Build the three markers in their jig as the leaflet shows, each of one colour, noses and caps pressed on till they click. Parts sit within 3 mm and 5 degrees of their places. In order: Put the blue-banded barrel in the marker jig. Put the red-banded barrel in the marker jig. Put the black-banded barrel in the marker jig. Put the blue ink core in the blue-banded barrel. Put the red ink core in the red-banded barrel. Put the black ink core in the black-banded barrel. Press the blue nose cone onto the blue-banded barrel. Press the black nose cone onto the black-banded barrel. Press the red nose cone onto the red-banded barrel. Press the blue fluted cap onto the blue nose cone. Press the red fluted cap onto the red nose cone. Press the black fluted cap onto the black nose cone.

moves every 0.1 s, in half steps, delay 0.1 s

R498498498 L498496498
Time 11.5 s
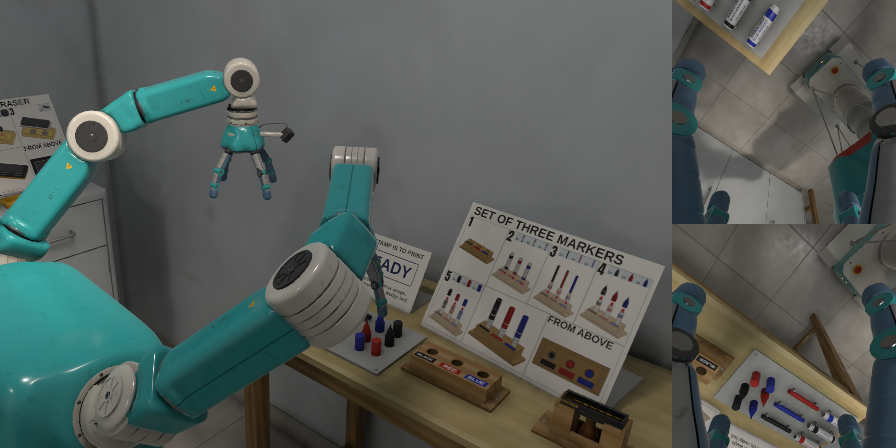C523 R511630476500600500430500571126t500427623i572500623m500572623r428500623e500593406 L459611549499600500570501428126t500573623i573500623m500427623r427500623e393583536

R498494500 L498494498
R498486500e512504502 L498486498e498494510
R496476497e518504501 L496476499e497484516
R499468496e516494501 L496466499e497476514
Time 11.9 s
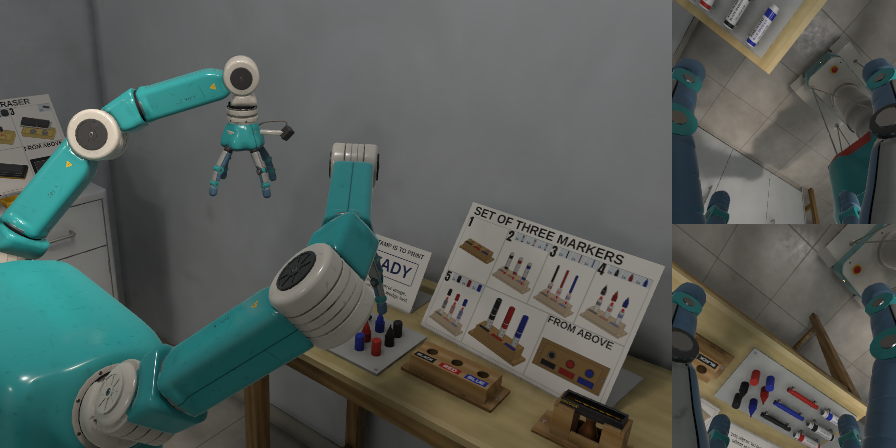C523 R511628476500600500430500571126t500427623i572500623m500572623r428500623e501593407 L459609549499600500570501428126t500573623i573500623m500427623r427500623e393583537

R498460498e512484502 L498460498e500472510
R498452500e509476504 L498450498500500498500e503468507
R498446500500500498500e509474506 L498444498e510474500
R498448498e507474505 L498448500e513476496
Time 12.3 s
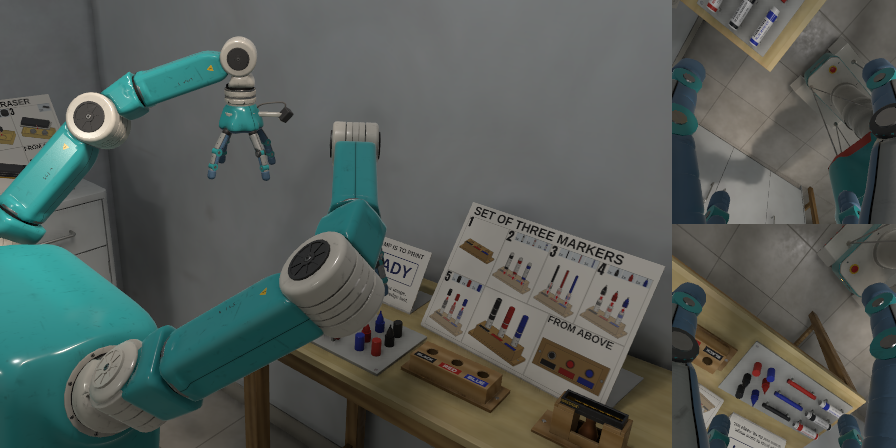C523 R510619476500600501430500571126t500427623i572500623m500572623r428500623e503590407 L459599549500600500570500428126t500573623i573500623m500427623r427500623e393577539

R498454498e506472503 L500456500e511474496
R498458500e504470503 L498458500e507472497
R498460500e504470503 L498460500e506472499
R498462498e504472503 L498462498e504470499
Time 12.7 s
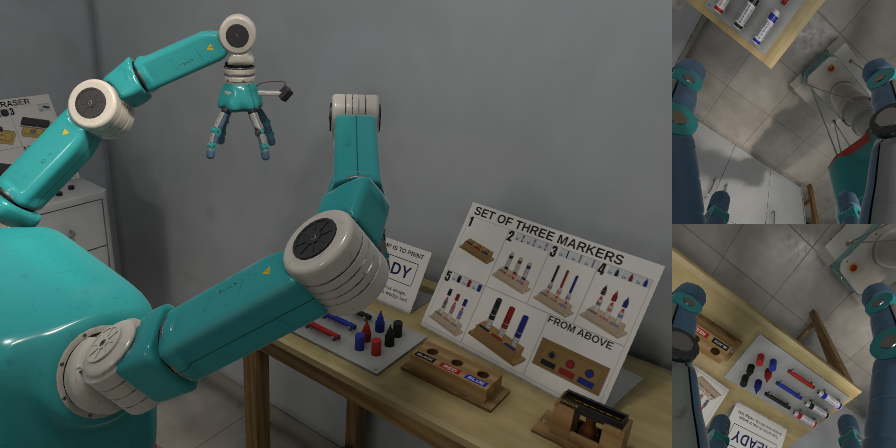C523 R510609476501600501430500571126t500427623i572500623m500572623r428500623e504583408 L459590549500600500570500428126t500573623i573500623m500427623r427500623e395571538

R500458498e504472503 L500458498e509472494
R498458500e504470503 L500458498e509472494
R498460500e504470503 L498460500e505468497
R498462500e504470503 L498460500e503468496
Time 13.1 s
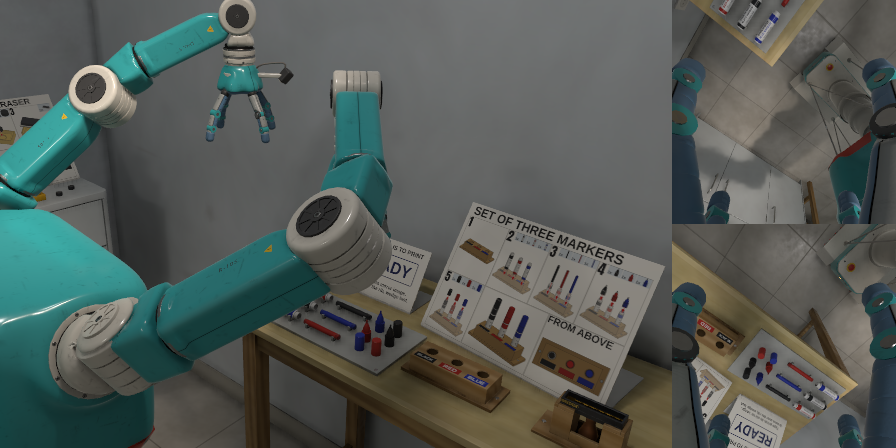C523 R510600476501600501430500571126t500427623i572500623m500572623r428500623e505577409 L459581549500600501570500428126t500573623i573500623m500427623r427500623e397565537

R498462500e504470503 L498460500e503466496
R500458498e504470503 L500458500e503464494
R500456498e504468503 L500456500e501460494
R498452500e503466505 L498452498e501458492
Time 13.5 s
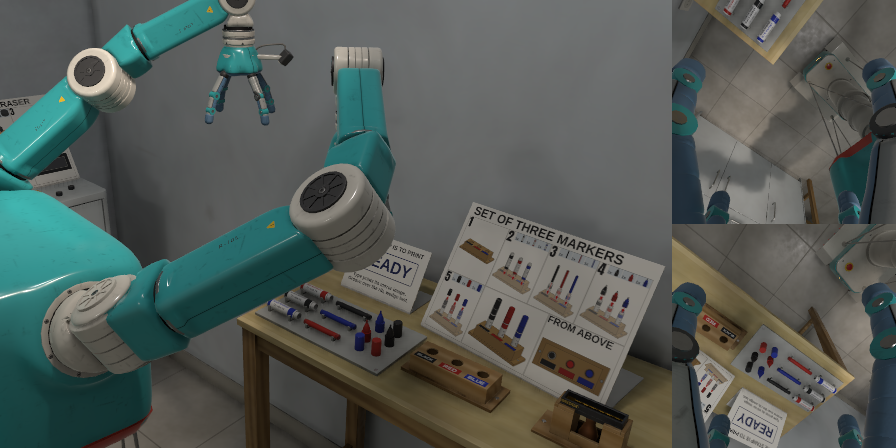C523 R511592476501600501430500571126t500427623i572500623m500572623r428500623e506570410 L459573549500600501570500428126t500573623i573500623m500427623r427500623e397557536

R498452500e503466505 L498454498e501458492
R498454500500500502500e503466505 L500454498e501460492
R498456498e503468505 L500454500500500502500e503460494
R500454498e505468505 L500454500e501460492
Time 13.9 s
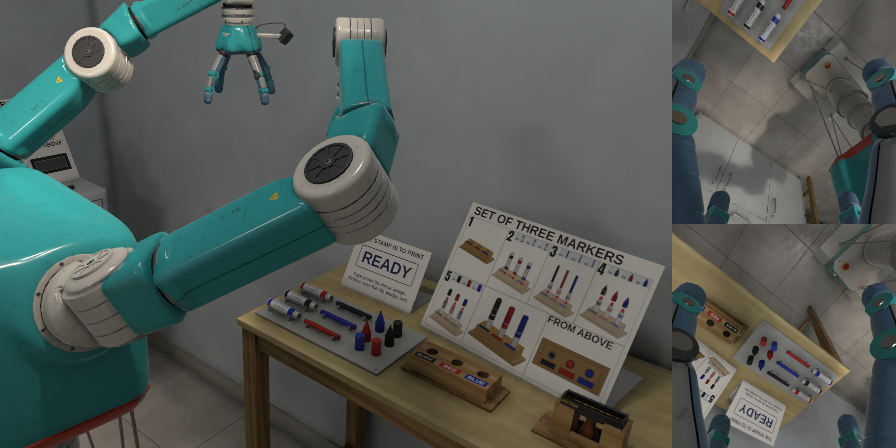C523 R511582476500600501430500571126t500427623i572500623m500572623r428500623e507562411 L459563549500600501570500428126t500573623i573500623m500427623r427500623e398548534

R498452500e505468507 L500452498e503460493
R498452500e503466507 L500452498e503460493
R498458500e502462502 L500456500e503460494
R498466498e501462496 L500462500e503460496
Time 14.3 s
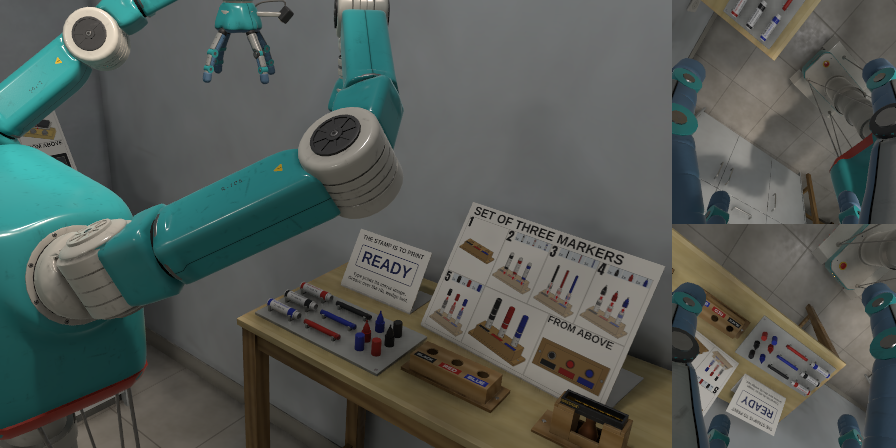C523 R511572476500600501430500571126t500427623i572500623m500572623r428500623e508555412 L459554549500600501570500428126t500573623i573500623m500427623r427500623e399539532

R498474498e501470496 L500474500e498466498
R500484498e500484500 L500484498e498480498
R500492500 Le500496498
hold
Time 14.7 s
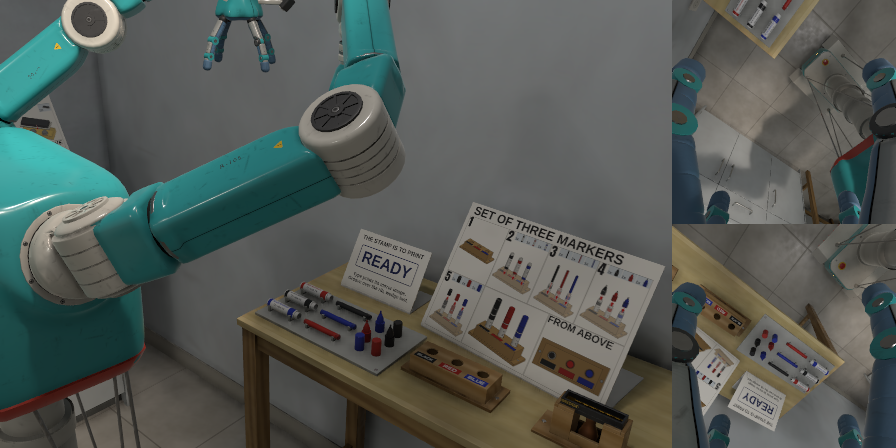C523 R511568476500600500430500571126t500427623i572500623m500572623r428500623e508549412 L459549549500600500570501428126t500573623i573500623m500427623r427500623e399532532

hold
hold
hold
B501500502
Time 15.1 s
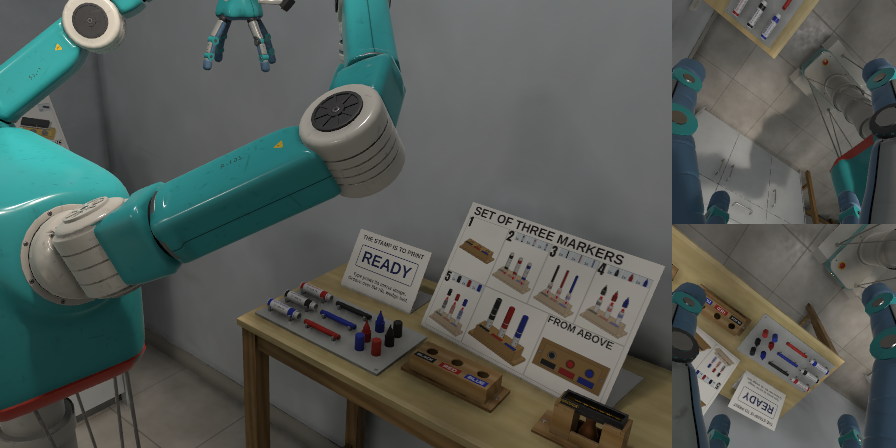C523 R511568476500600501430500571126t500427623i572500623m500572623r428500623e508549412 L459549549499600500570501428126t500573623i573500623m500427623r427500623e399532532

L498496500 B507500513
B515500531
L501500506 B522501548
R502500509 B525502557
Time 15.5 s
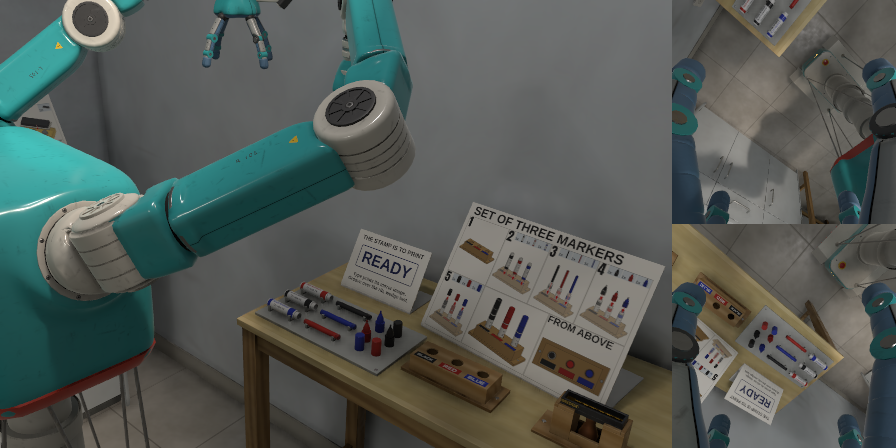C523 R513568486500600501426499567126t500427623i572500623m500572623r428500623e512549419 L457549556500600501573501432126t500573623i573500623m500427623r427500623e399532534

R499498504 L497496504 B525503555
B521505538
L499496496 B514507514
R498494489 L502496490
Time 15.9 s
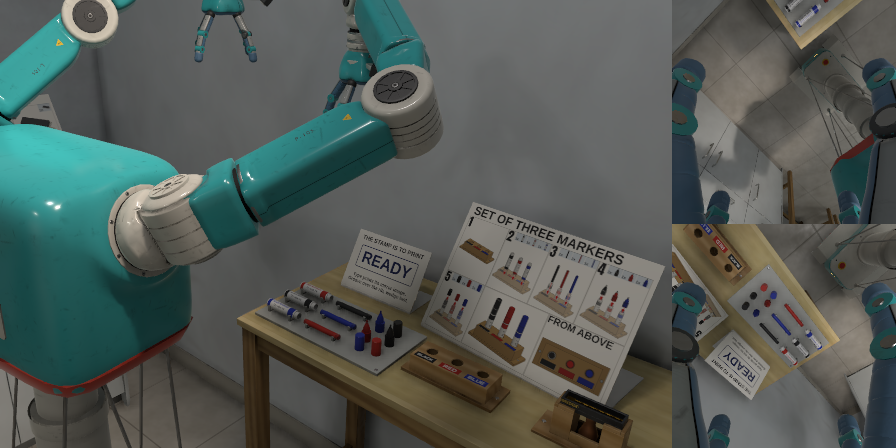C523 R514568515500600500416500554126t500427623i572500623m500572623r428500623e525549449 L448549575499600500584500445126t500573623i573500623m500427623r427500623e392531543

R496494487
hold
hold
hold
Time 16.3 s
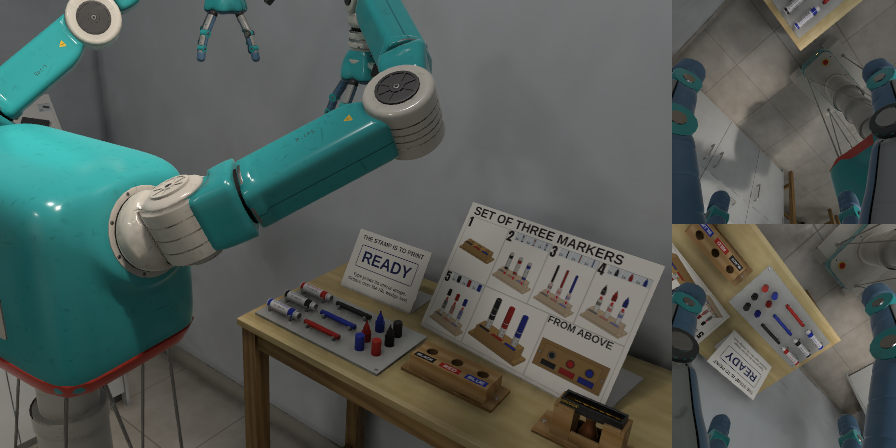C523 R515568512500600501416500555126t500427623i572500623m500572623r428500623e526549449 L449549573500600501583501444126t500573623i573500623m500427623r427500623e394532544

hold
hold
hold
hold
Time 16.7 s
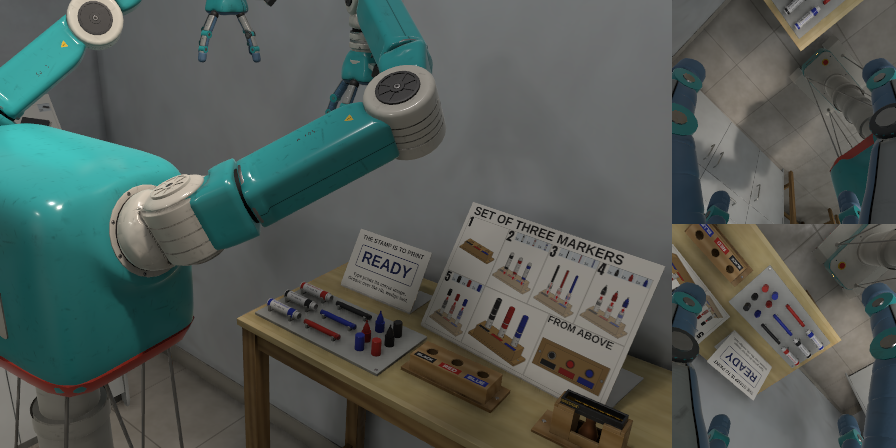C523 R515568513500600501417500555126t500427623i572500623m500572623r428500623e526549449 L449549573499600500583501444126t500573623i573500623m500427623r427500623e394532544

hold
R500510510500498498500t500507500i494500500m500494500r506500500e497496504 B500500500
R498524520499498496500t500512500i488500500m500488500r512500500e495492507
R496540532500496492500t500511500e493490515
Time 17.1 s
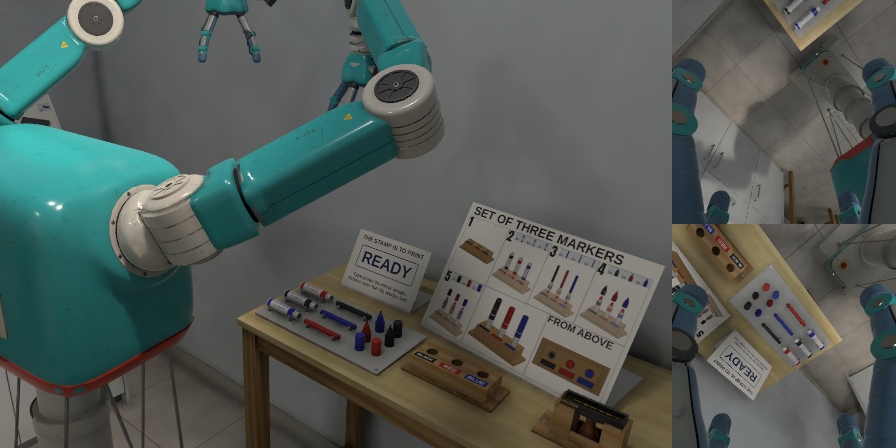C523 R515570514501600500416500554125t500431624i569500624m500569624r431500624e525548449 L449549573499600500583501444126t500573623i573500623m500427623r427500623e394532544

R496556544500494490500t500509499i490500499m500490499r510500499e496498524
R494574554498492489500t500506500i490500500m500490500r510500500e499514538
R491586557498488487500t500505500i489500500m500489500r511500500e499526549
R485590558501486486500t500505500i488500500m500488500r512500500e499530549
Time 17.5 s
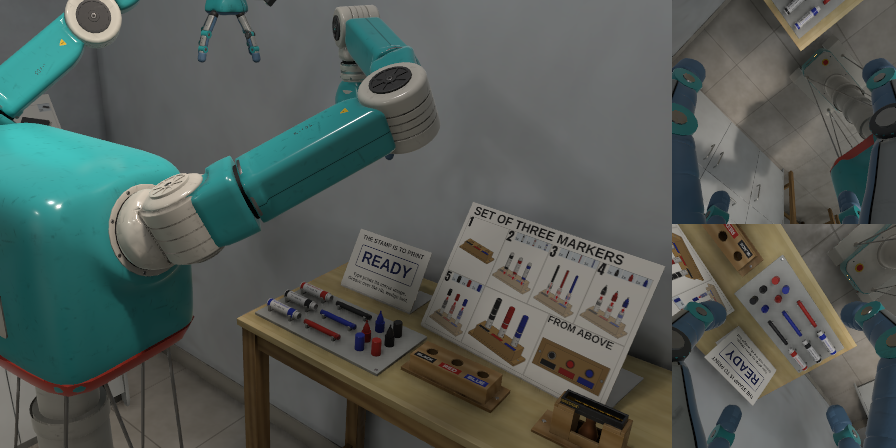C523 R514584525508600499414508550099t500443623i556500623m500556623r444500623e524548455 L449549574499600500583501444126t500573623i573500623m500427623r427500623e394531544

R481594556503484486500t500506500i489500500m500489500r511500500e499534549
R476594550502482488500t500507500i489500500m500489500r511500500e497536546
R473594546502480490500t500508500i488500500m500488500r512500500e495538546
R467594545504478491500t500509500i488500500m500488500r512500500e497548546
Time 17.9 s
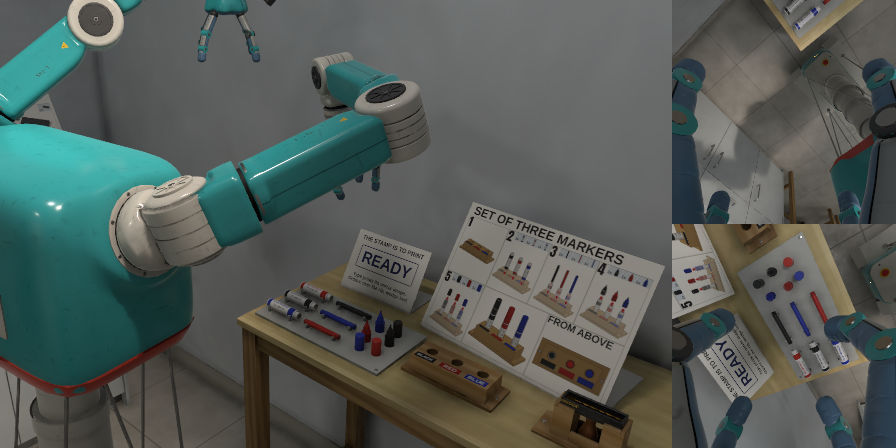C523 R510605537518598501409516539080t500450623i543500623m500543623r457500623e524556466 L449549574499600500583501444126t500573623i573500623m500427623r427500623e395533544

R460594541506476491500t500509500i488500500m500488500r512500500
R453594534505474493500t500510500i488500500m500488500r512500500
R450594529505472495500t500512500i494500500m500494500r506500500
R444598526507472497500t500512500i495500500m500495500r506500500
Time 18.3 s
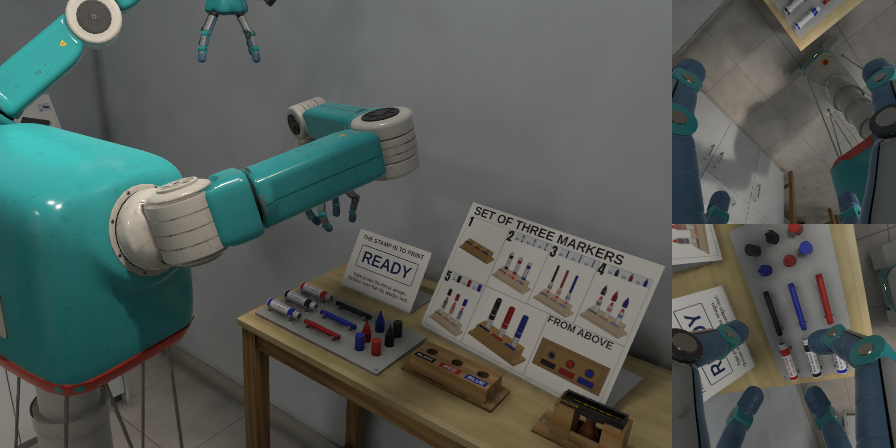C523 R502627546523597508405521522055t500461623i529500624m500529624r470500624e523566476 L449549574499600500583501444126t500573623i573500623m500427623r427500623e394531544

R441602523506472499500t500509500i498500500m500498500r502500500
R440602515506472501500t500506498i488500496m500488496r512500496
R443598510506476501500t500503500i498500500m500498500r501500500e485554528
R454586506506482501500t500506498i492500497m500492497r508500497e486546522
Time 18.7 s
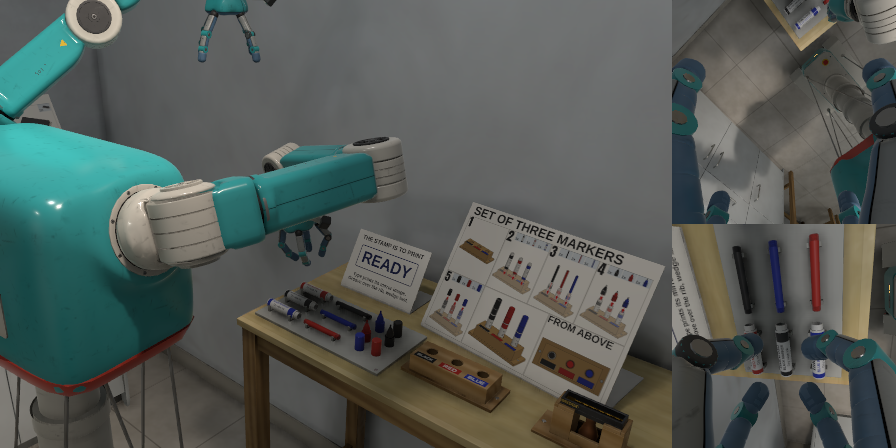C523 R489650551520596517402520502037t500472623i523500622m500523622r477500622e520579484 L449549574499600500583501444126t500573623i573500623m500427623r427500623e394531544

R465570502504486503500t500512496i486500494m500486494r514500494
R478548500502492502500t500501501i504500501m500504501r497500501
R486530499502496500500t500497502
R492514499i511500504m500511504r489500504
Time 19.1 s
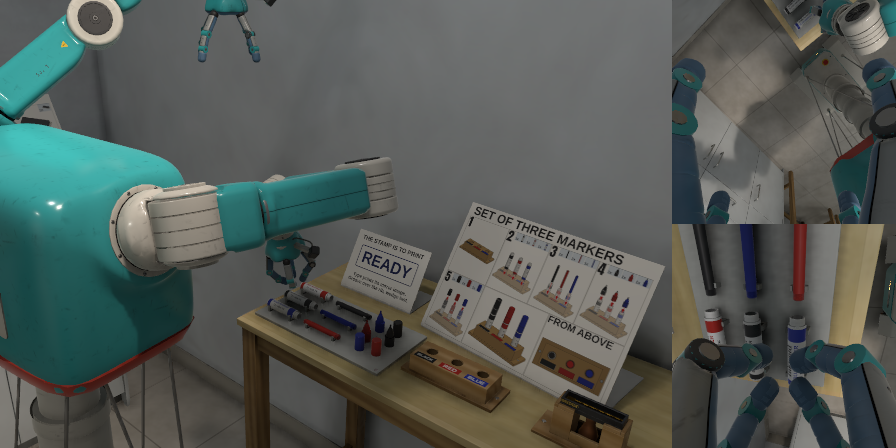C523 R483664552518596520402519494025t500479621i517500620m500517620r483500620e517588488 L449549574499600500583501444126t500573623i573500623m500427623r427500623e394532544

hold
hold
hold
hold
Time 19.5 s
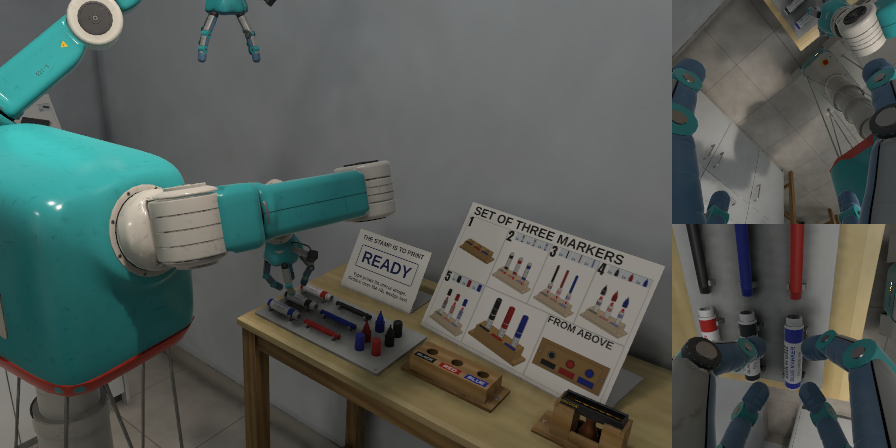C523 R482665552518596521402519494037t500474623i525500623m500525623r475500623e516590489 L449549574499600500583501444126t500573623i573500623m500427623r427500623e394532544

hold
R498494498
hold
R498494498
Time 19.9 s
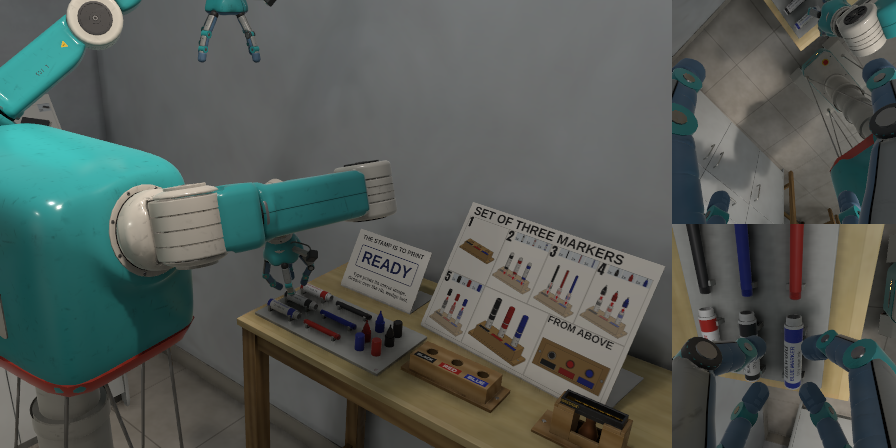C523 R482665552518596521402519494037t500474623i525500623m500525623r475500623e516589488 L449549574499600500583501444126t500573623i573500623m500427623r427500623e394532544

hold
hold
R496516499500498500500
R492536499
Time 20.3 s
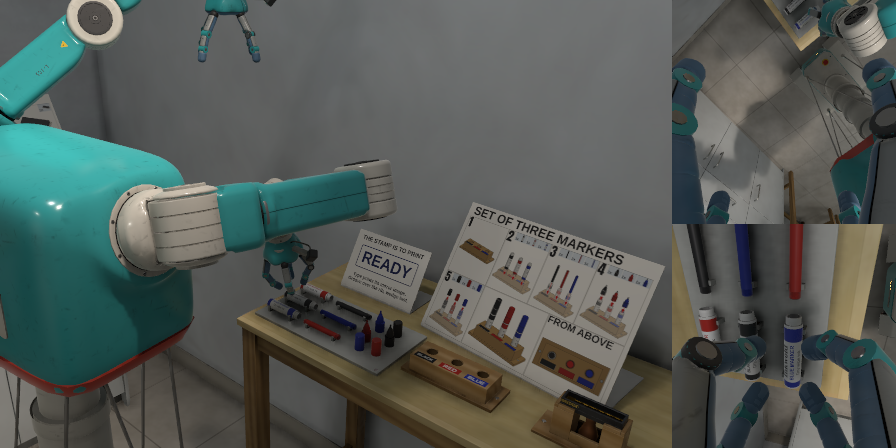C523 R482665552518596521402519494037t500474623i525500623m500525623r475500623e517589488 L449549574499600500583501444126t500573623i573500623m500427623r427500623e394532544

R496554501
R502562509
R506558509
R507548507
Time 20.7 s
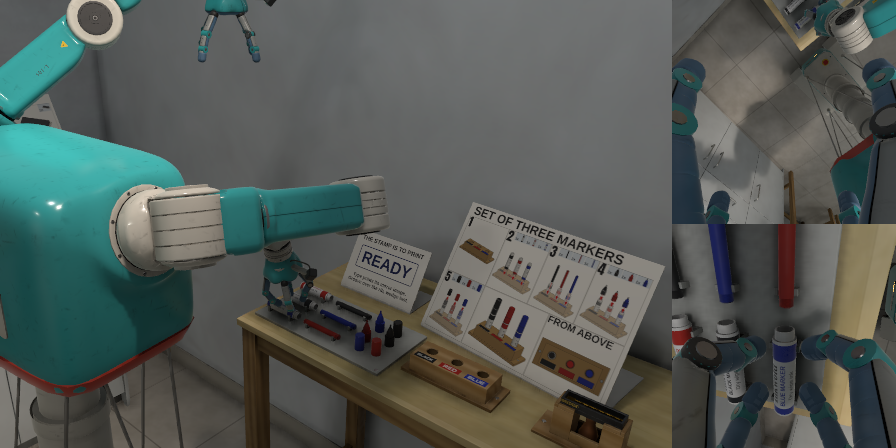C523 R482678553517596521402519493037t500474623i525500623m500525623r475500623e514597490 L449549574499600500583501444126t500573623i573500623m500427623r427500623e394532544

R507534507
R504522503
R502508500
R500500500
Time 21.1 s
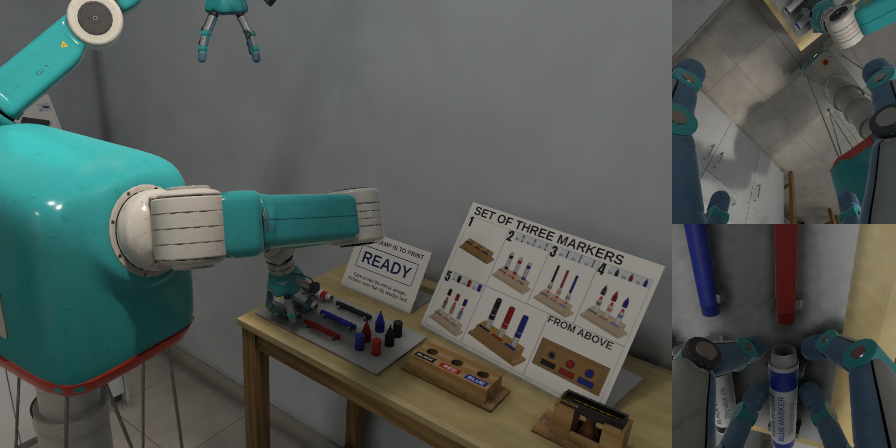C523 R483685555517596521402519493037t500474623i525500623m500525623r475500623e512602491 L449549574499600500583501444126t500573623i573500623m500427623r427500623e394532544

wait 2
Rt500505500i496500500m500496500r504500500
Ri495500500m500495500r505500500
Rt500506500
Rt500506500i495500500m500495500r505500500
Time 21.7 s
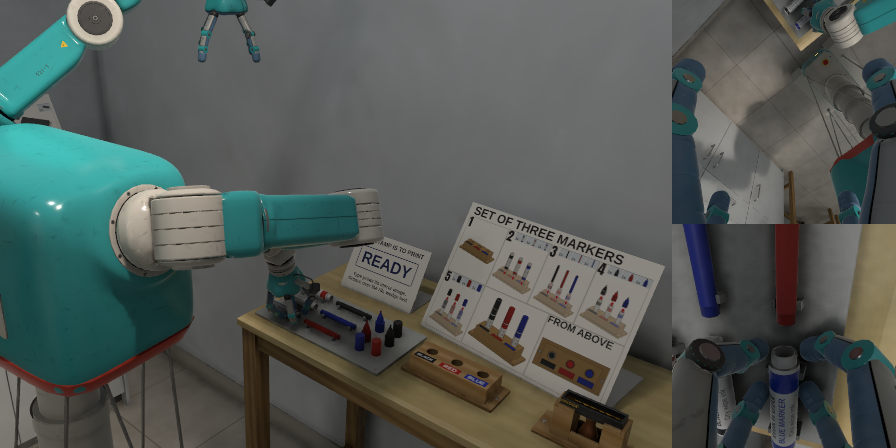C523 R483685555517596521402519493032t500478623i523500623m500523623r477500623e512602491 L449549574499600500583501444126t500573623i573500623m500427623r427500623e394532544

Rt500505500i495500500m500501500r500500499
Rt500501500i495500500m500501500r499500500
Rt500503498i496500498m500494498r506500498
Rt500507496i492500496m500487495r512500496
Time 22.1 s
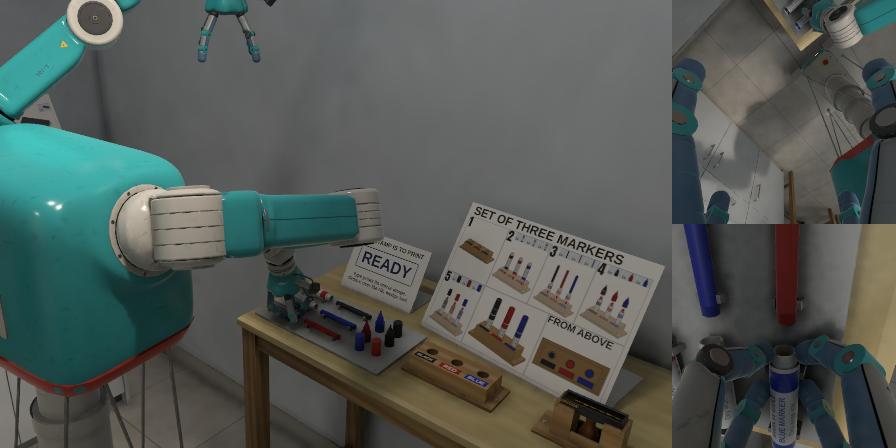C523 R483685555517596521402519493028t500481624i520500624m500523624r477500623e512602491 L449549574499600500583501444126t500573623i573500623m500427623r427500623e394532544

Rt500511495i487500493m500483493r517500493
Rr515500494
R498494498t500509496m500486494
R500478498i489500495
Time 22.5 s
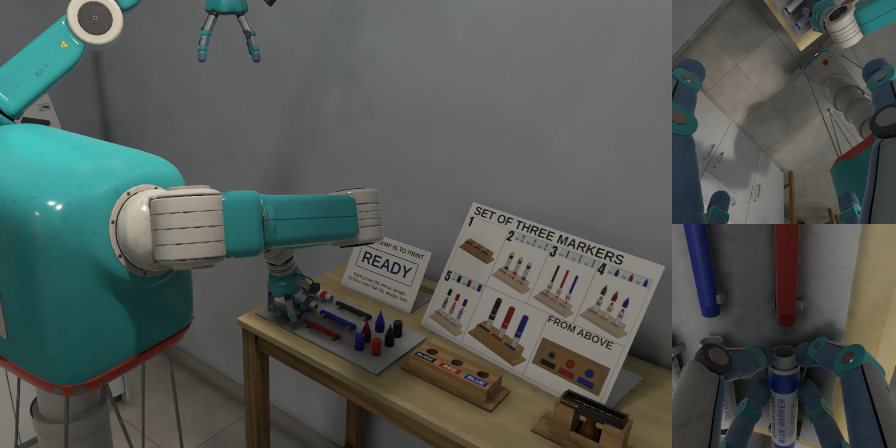C523 R483685555517596521402519493024t500482623i518500622m500520623r480500623e512602491 L449549574499600500583501444126t500573623i573500623m500427623r427500623e394532544

R505458495
R517440487500498498500
R528432479499492494500e526446482
R540438473495480483500
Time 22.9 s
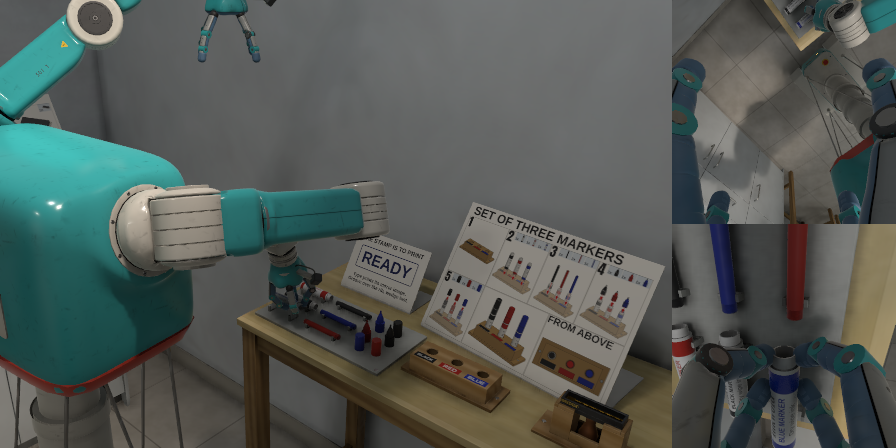C523 R485677554518596521402520492024t500482623i518500622m500520623r480500623e515597489 L449549574499600500583501444126t500573623i573500623m500427623r427500623e394532544

R547446468491468472500
R552456463490464466500
R554464461491466464500
R556470460493466462500
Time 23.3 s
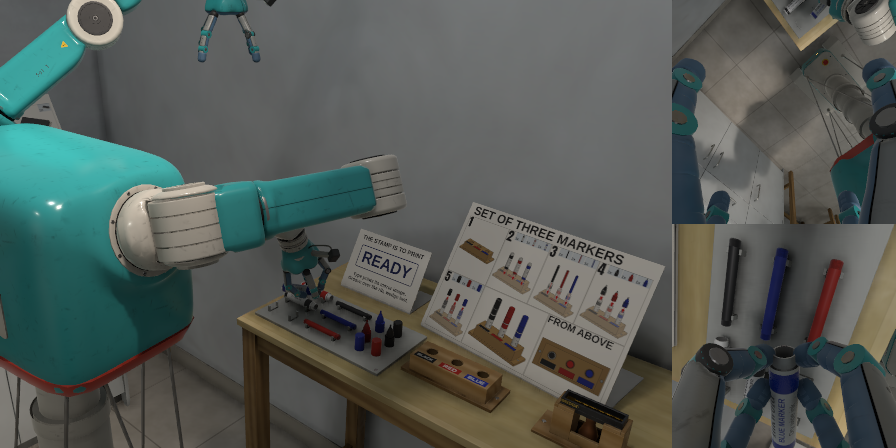C523 R495666547531593522411537471024t500482623i518500622m500520623r480500623e520585484 L449549574499600500583501444126t500573623i573500623m500427623r427500623e394532544

R559474458493468462500
R561476457493468460500
R561480457496470458500
R563482455498472459500
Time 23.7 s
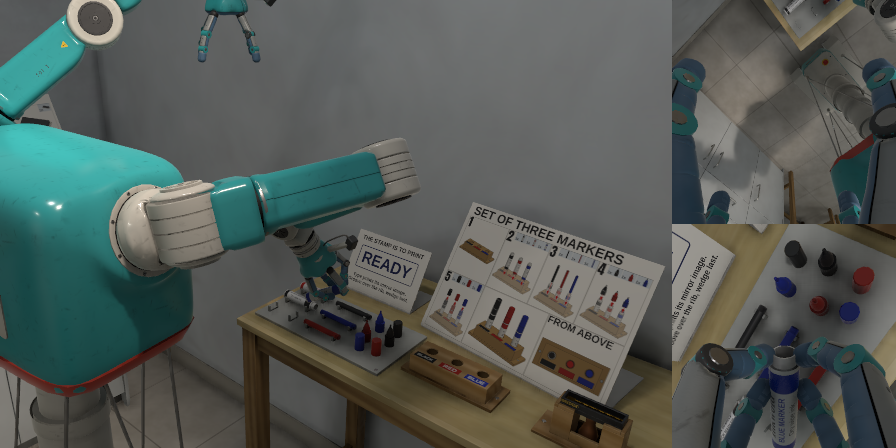C523 R509660538551582527435557449024t500482623i518500622m500520623r480500623e524578478 L449549574499600500583501444126t500573623i573500623m500427623r427500623e394532544

R566484453498474459500
R568486452498476459500e514486468
R568488452498478457500
R568490452500480457500
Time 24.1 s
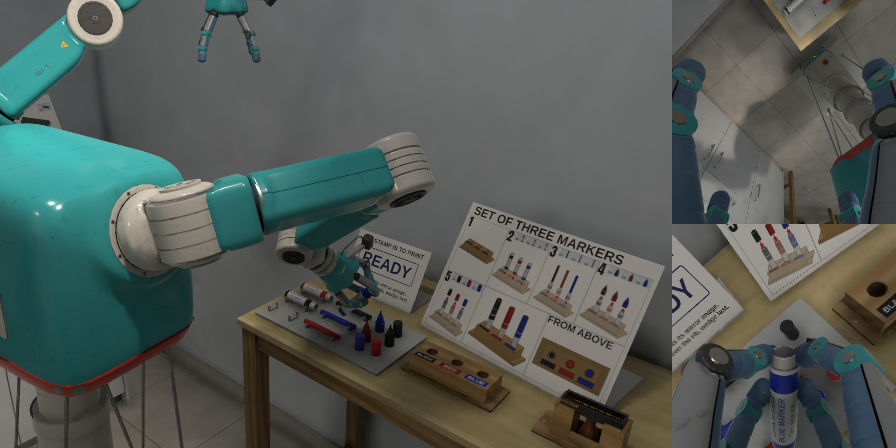C523 R524657529567563538468572438024t500482623i518500622m500520623r480500623e527575471 L449549574499600500583501444126t500573623i573500623m500427623r427500623e394532544

R571494448502480460500e526528436
R573494449503480460500e533544413
R575496447504482458500e528550406
R577496447506482456500m499486494e519546408
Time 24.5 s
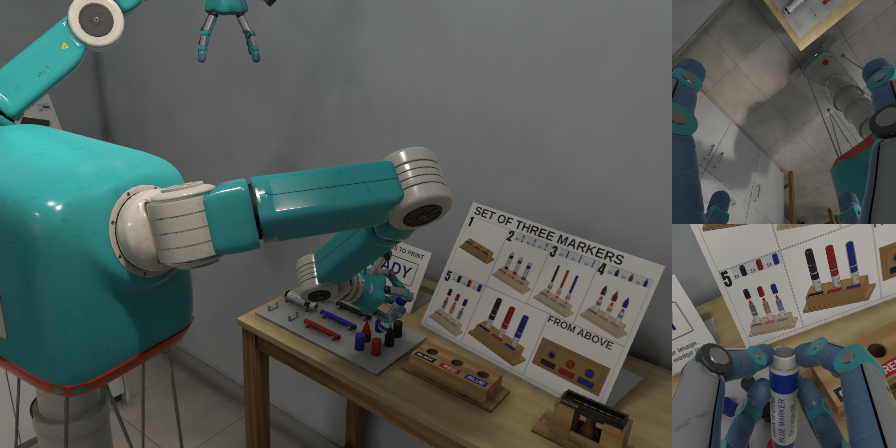C523 R540655518577540549501577436024t500482623i518500622m500520623r480500623e533580457 L449549574499600500583501444126t500573623i573500623m500427623r427500623e395533544

R577500445508482459500m499486494e512540415
R580504444507484461500m499486494e505534430
R579506446507486463500i489501495m499486494r514501494e501530449
R570508452505490472500i489501495m498486494r514501494e498528457
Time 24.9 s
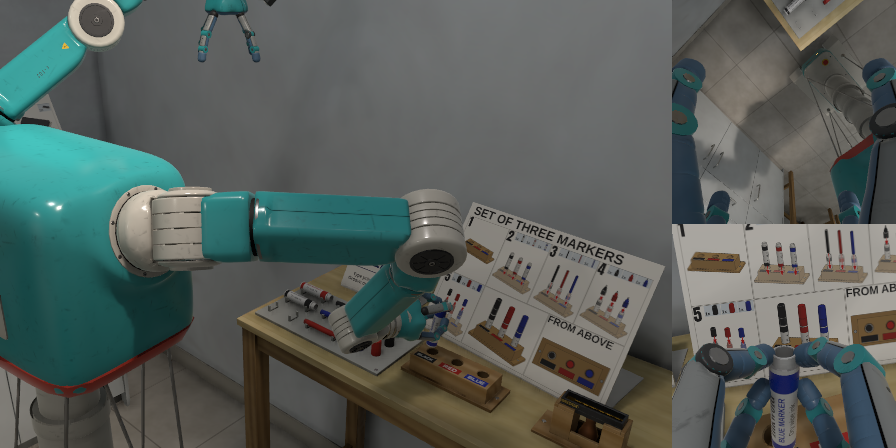C523 R558655507579513560532575442024t500482623i518500622m500520623r480500623e535588439 L449549573499600500583501444126t500573623i573500623m500427623r427500623e395533544

R558510460503494484500i489501495m498486494r514501494e498522465
R542510469i489501495m498486494r514501494
R528508481i489501495m498486494r514501494
R514504490i489501495m498486494r514501494
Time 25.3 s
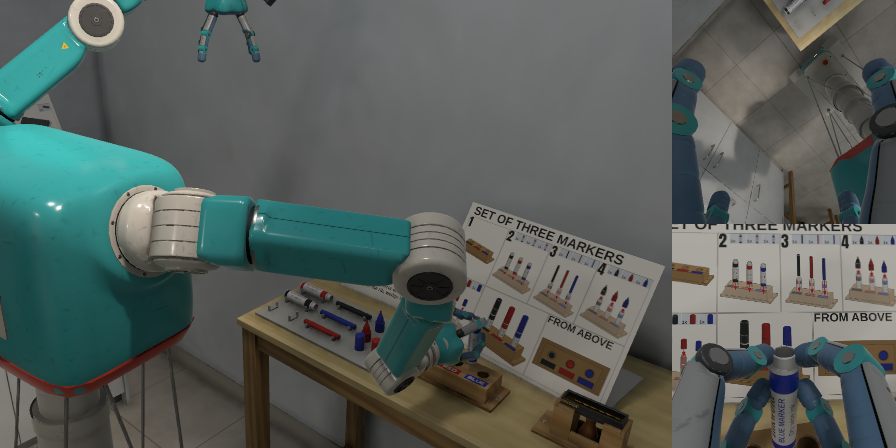C523 R571658498577500564545571446024t500482623i518500622m500520623r480500623e535592432 L449549573499600500583501444126t500573623i573500623m500427623r427500623e395533544

Ri489501495m498486494r514501494
Ri489501495m498486494r514501494
Ri489501495m498486494r514501494
Ri489501495m498486494r514501494
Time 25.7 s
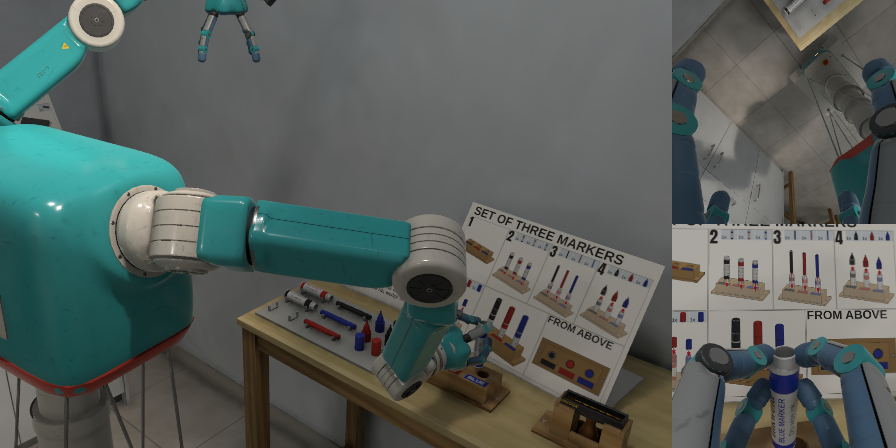C523 R573658497577501564545571446024t500482623i518500622m500520623r480500623e535593431 L449549574499600500583501444126t500573623i573500623m500427623r427500623e395533544

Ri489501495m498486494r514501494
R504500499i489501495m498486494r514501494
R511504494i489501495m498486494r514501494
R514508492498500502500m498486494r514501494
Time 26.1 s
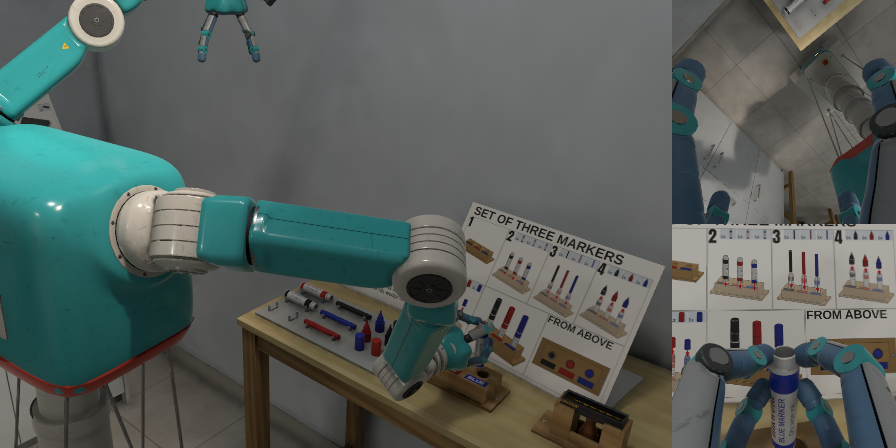C523 R574659497577501564545571446024t500482623i518500622m500520623r480500623e535593431 L449549574499600500583501444126t500573623i573500623m500427623r427500623e395533544

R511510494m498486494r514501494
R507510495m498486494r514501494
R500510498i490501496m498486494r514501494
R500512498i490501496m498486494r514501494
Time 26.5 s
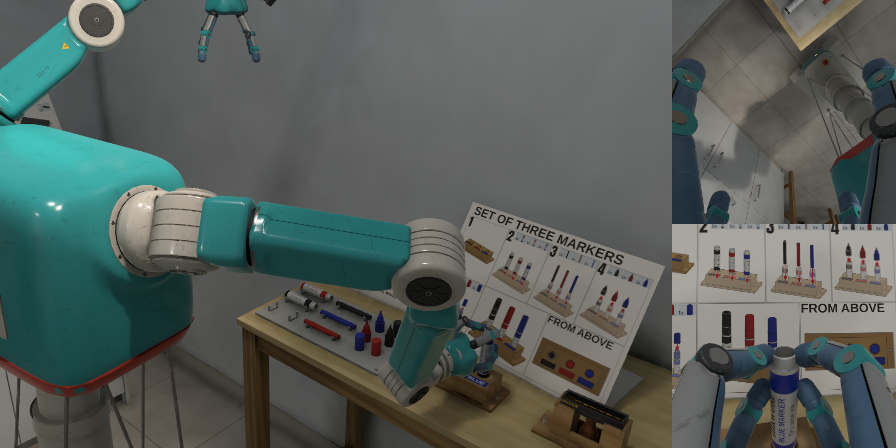C523 R576662496577502564545571445024t500482623i518500622m500520623r480500623e535594432 L449549574499600500583501444126t500573623i573500623m500427623r427500623e395533544

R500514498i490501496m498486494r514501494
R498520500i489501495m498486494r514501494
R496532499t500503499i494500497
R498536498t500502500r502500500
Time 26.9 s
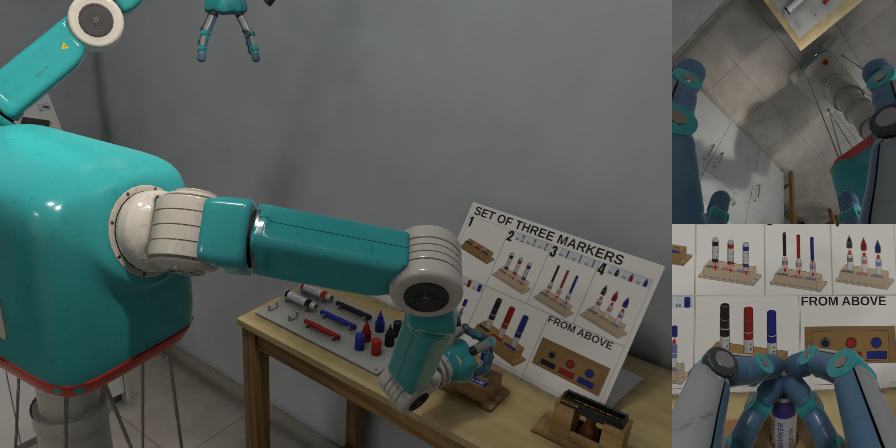C523 R576665496577500564545571445002t500491619i509500619m500506616r494500617e535597433 L449549573500600500583501444126t500573623i573500623m500427623r427500623e395533544

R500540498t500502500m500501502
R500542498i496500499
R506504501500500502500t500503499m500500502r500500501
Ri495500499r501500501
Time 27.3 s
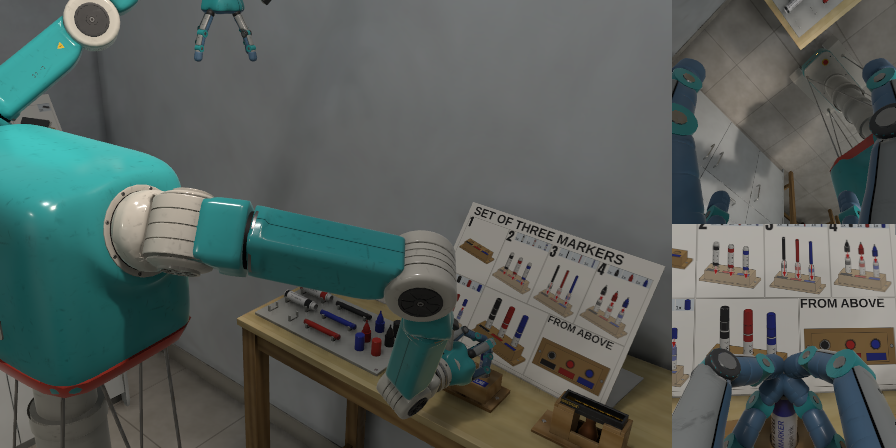C523 R576665496577498564546571447001t500491620i509500619m500505616r495500617e534600434 L448549573500600501583500444126t500573623i573500623m500427623r427500623e395533544

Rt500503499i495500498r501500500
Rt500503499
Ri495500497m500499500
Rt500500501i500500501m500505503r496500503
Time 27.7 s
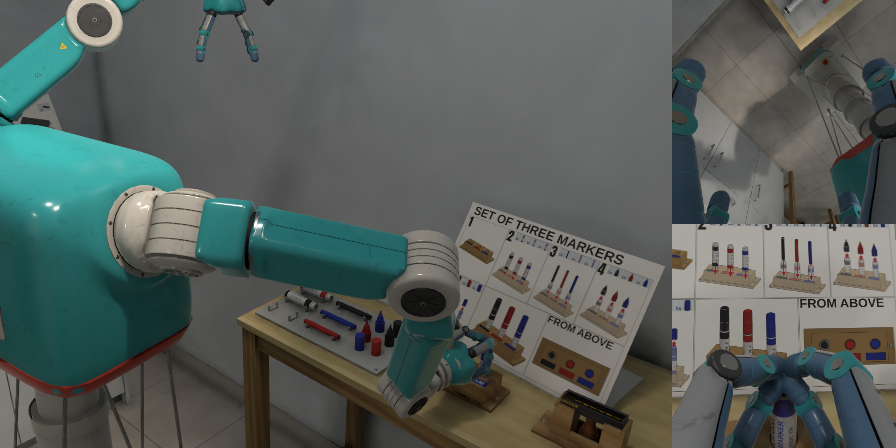C523 R576665496577498564546571447000t500492620i508500620m500506617r494500618e535599433 L449549573500600500583501444126t500573623i573500623m500427623r427500623e395533544

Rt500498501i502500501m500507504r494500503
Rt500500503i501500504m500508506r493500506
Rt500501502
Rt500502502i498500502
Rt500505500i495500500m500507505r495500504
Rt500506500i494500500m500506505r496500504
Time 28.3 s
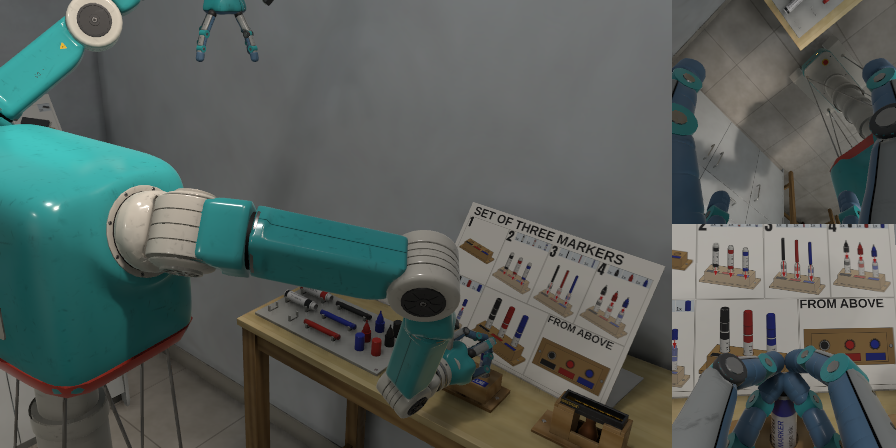C523 R576664496577498564546571447002t500491624i510500624m500506619r493500620e535599433 L449549573500600500583501444126t500573623i573500623m500427623r427500623e395533544

Ri493500499m500506504
R507502503t500489500i509500499m500516505r484500504
R506494503t500484499i518500499m500528504r473500503
R502484502t500481498i519500498m500533504r467500502
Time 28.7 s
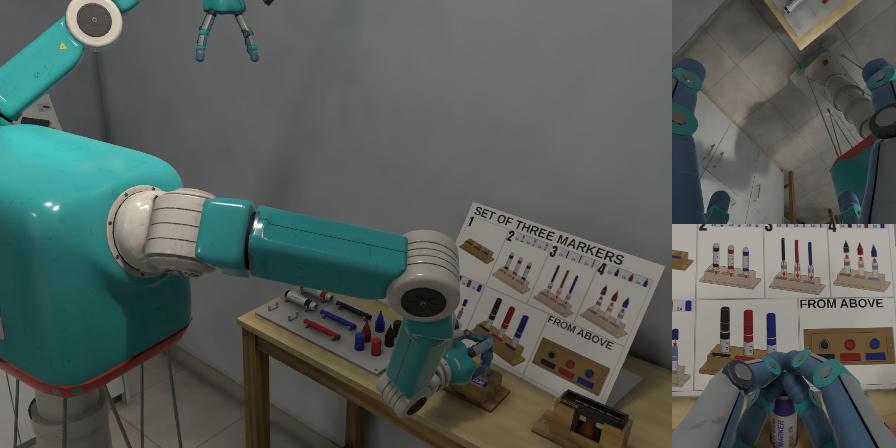C523 R576664496577498564546571447002t500492625i509500625m500507620r493500621e535599433 L449549573500600500583501444126t500573623i573500623m500427623r427500623e395533544

R492476499m500531502r468500502
R477466506t500493499m500509500
R460454519m500496500r498500501
R445458532499504508500m500491500r508500500e503470507
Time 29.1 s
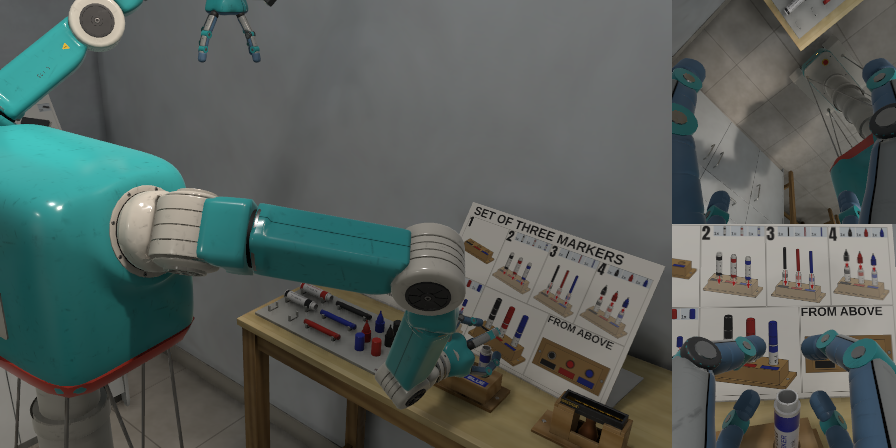C523 R574660496577499564546571446052t500473623i526500623m500538623r462500623e535595431 L449549574499600500583501444126t500573623i573500623m500427623r427500623e395533544

R439468545496508524500r511500500e503466517
R437478553493512535500m500496500
R438484558493514539500r504500500
R438490560495516540500m500498500
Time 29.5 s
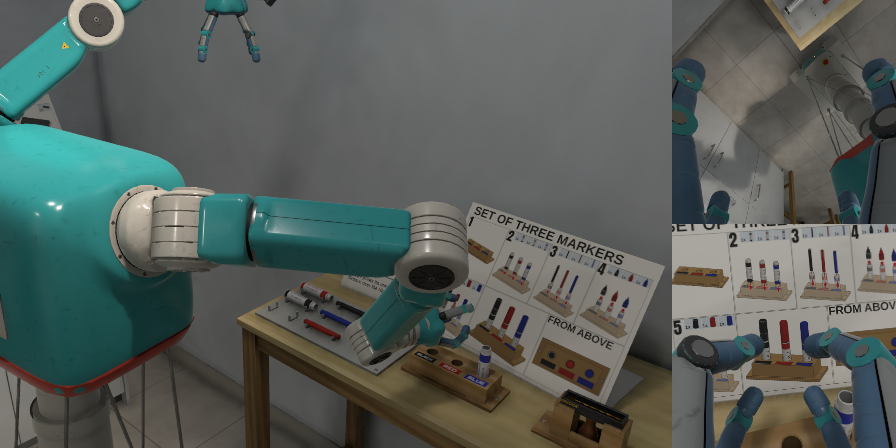C523 R562653505580513559531575442044t500472623i527500623m500530623r470500623e535588433 L449549574499600500583501444126t500573623i573500623m500427623r427500623e395533544

R439494562495516540500r502500500
R439496562497516540500
R441498562497518540500
R441500562497518540500e491492571
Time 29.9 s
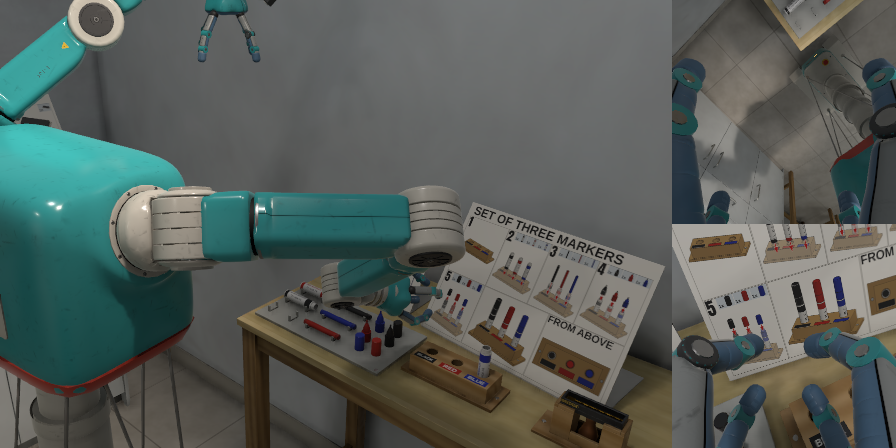C523 R548653519578539549501578437043t500472623i527500623m500528623r472500623e535586444 L449549574499600500583501444126t500573623i573500623m500427623r427500623e395533544

R443502563499520538500
R445502565501520539500
R445506563501520537500
R445506563501522537500
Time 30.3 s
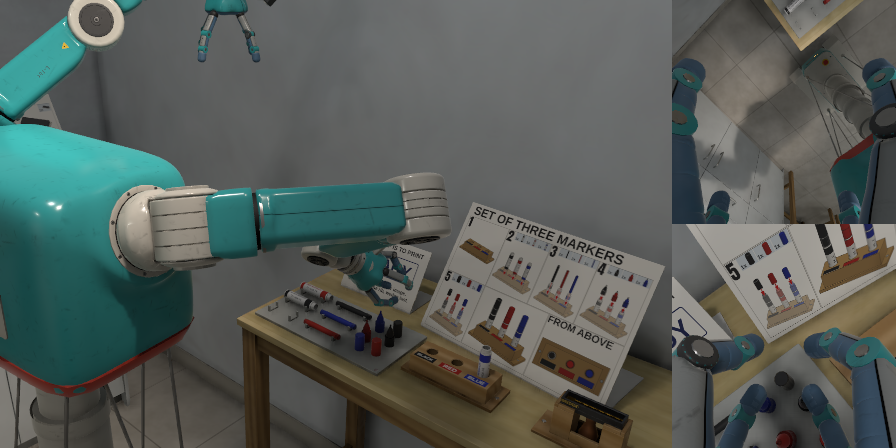C523 R536654533569562538469573438042t500472623i527500623m500528623r472500623e532585459 L449549574499600500583501444126t500573623i573500623m500427623r427500623e395533544

R445508563501522537500
R445510563503524537500
R448512561504526535500
R450514560506526534500
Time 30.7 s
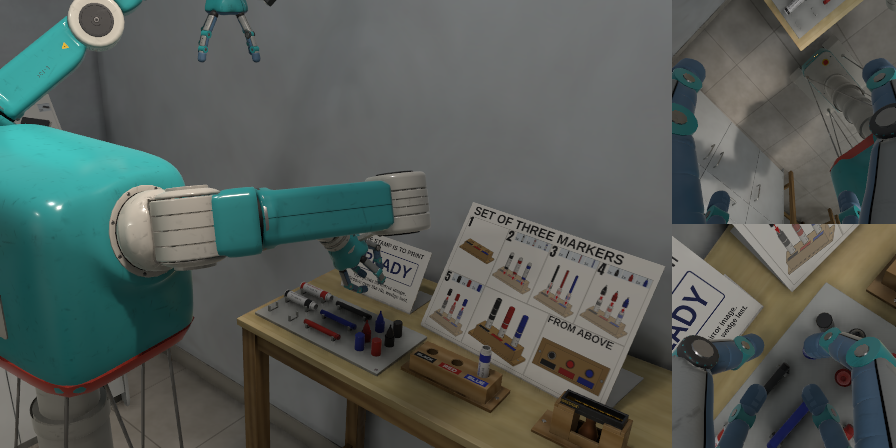C523 R523657547555579528440560447042t500472623i527500623m500528623r472500623e527589472 L449549574499600500583501444126t500573623i573500623m500427623r427500623e395533544

R450516560506526534500
R450518558506528534500
R453520556508530532500
R455524555508532532500
